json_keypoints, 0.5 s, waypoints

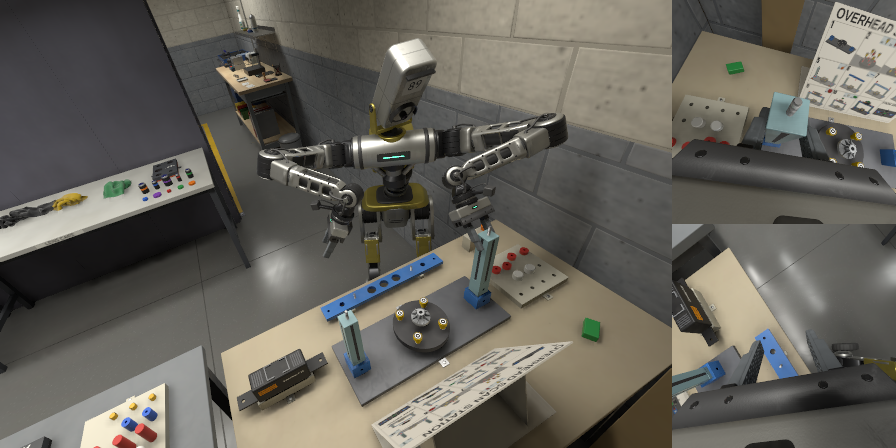R 410 -237 1011, 7 -50 -87, -99 -15 0, 60. L 456 236 1033, 61 35 -71, 50 -87 0, 40. Base. Camera 1140 -32 1685, -77 -17 -61, -9 98 -16
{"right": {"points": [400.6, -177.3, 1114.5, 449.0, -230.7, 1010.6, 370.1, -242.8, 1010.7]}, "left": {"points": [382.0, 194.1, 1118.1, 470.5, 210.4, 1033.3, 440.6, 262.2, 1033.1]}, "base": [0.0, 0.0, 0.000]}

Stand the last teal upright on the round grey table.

{"right": {"points": [400.3, -177.4, 1114.6, 448.8, -230.7, 1010.7, 369.8, -242.9, 1010.8]}, "left": {"points": [382.0, 193.5, 1106.5, 467.0, 216.1, 1021.7, 444.2, 255.5, 1021.6]}, "base": [0.0, 0.1, 0.000]}
